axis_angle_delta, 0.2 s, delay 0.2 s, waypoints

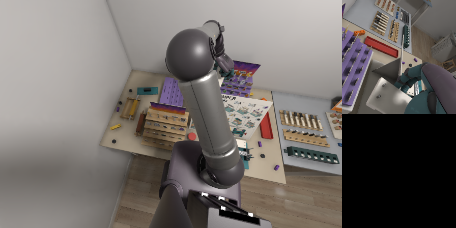R 528 -1 349, 0 0 -100, -27 -96 0, 45, tips 15 16 124, 23 76 126, 6 76 126, -10 42 56, -22 42 51. Base. Camera 3 167 880, 42 8 -90, 19 -98 0

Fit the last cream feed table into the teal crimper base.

position: -10.5 -6.3 0.4; rotation: 0.00 0.01 -1.00 20.7; gripper: 3.1; thumb: 0.2 1.7 -0.3; index: -0.1 -0.8 -0.1; middle: 0.0 -0.9 -0.2; ring: 0.0 -0.1 0.1; little: 0.1 -0.2 0.1
base: -0.1 0.1 0.0
